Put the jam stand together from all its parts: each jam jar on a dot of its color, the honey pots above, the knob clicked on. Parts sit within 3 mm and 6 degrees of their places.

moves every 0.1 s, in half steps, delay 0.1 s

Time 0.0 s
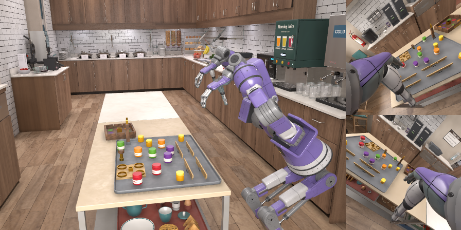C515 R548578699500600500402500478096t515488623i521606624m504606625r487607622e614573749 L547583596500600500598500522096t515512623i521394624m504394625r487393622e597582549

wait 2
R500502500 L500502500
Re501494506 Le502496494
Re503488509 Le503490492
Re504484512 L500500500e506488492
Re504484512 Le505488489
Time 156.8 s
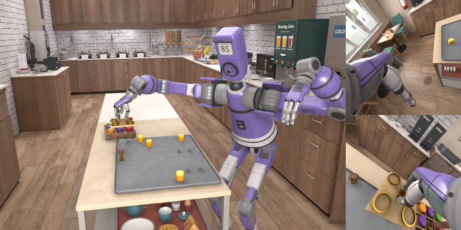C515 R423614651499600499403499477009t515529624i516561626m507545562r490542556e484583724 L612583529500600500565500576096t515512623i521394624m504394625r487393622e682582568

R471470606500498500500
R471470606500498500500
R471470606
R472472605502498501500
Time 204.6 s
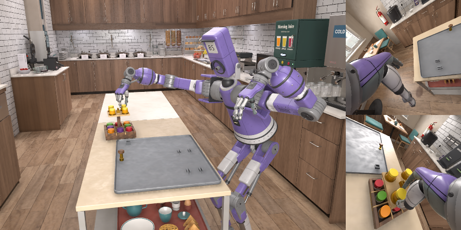C515 R415612718500600499452499412026t515519624i515574625m506544565r490542558e492581760 L573583548500600500583500556096t515512623i521394624m504394625r487393622e650582566

R500490500m500499507r500499506
R501478498t500499500m500500506r500499505
R502462487r500499504
R503452471i499501500
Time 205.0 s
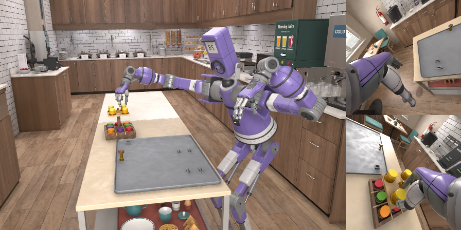C515 R415607717500600499452499412026t515518624i516575625m506543573r490540565e491580759 L573583548500600500583500556096t515512623i521394624m504394625r487393622e650582566

R508464438500504500500r500500501
R511484409500508500500
R514506391500510500500r500500501e487494479
R512518390500510500500e484496477
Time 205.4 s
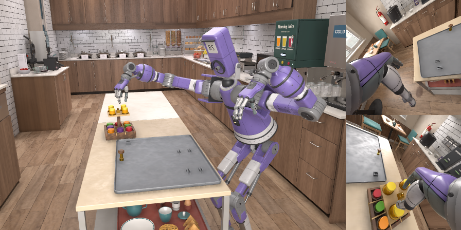C515 R416603703500600499449499414027t515518624i515576625m506543574r490540566e489579755 L573583548500600500583500556096t515512623i521394624m504394625r487393622e650582566

R515522389500510500500e483500472
R514522391500508500500e480496462
R514524391500508500500
R513522388500508500500
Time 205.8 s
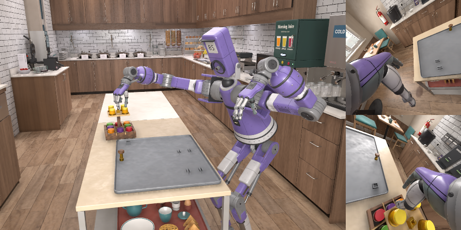C515 R419607680500600499443500418027t515518624i515576625m506543574r490540566e484578747 L573583548500600500583500556096t515512623i521394624m504394625r487393622e650582566

R514522391499508502500
R514524391499508502500
R514524391500508500500
R514522391500508500500
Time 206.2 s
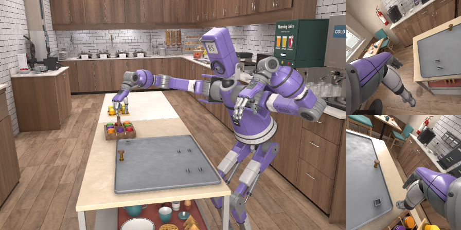C515 R423613654500600499437500422027t515518624i515576625m506543574r490540566e479578734 L573583548500600500583500556096t515512623i521394624m504394625r487393622e650582566

R514524391500508500500e482492420
R513522393499510502500
R514520391499510502500
R513524393500508500500
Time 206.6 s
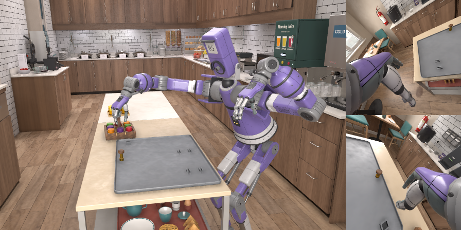C515 R425617634500600500433500426027t515518624i515576625m506543574r490540566e476577716 L573583548500600500583500556096t515512623i521394624m504394625r487393622e650582566

R514526391500508500500
R514526394499510502500
R514534398501510503500e519508401
R510542410501508503500e523512406
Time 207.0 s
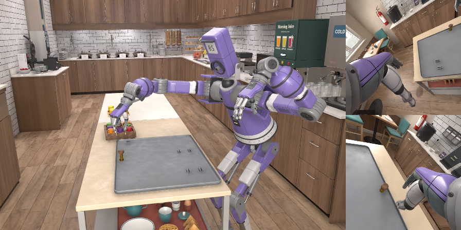C515 R428623609500600500428500431027t515518624i515576625m506543574r490540566e478579694 L573583548500600500583500556096t515512623i521394624m504394625r487393622e650582566

R507548437
R503552468
R498538489
R499526497
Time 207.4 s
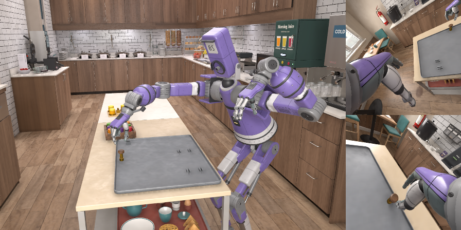C515 R430632600500600500426500432027t515518624i515576625m506543574r490540566e481584684 L573583548500600500583500556096t515512623i521394624m504394625r487393622e650582566

R500514500
R500508500
hold
R500502500
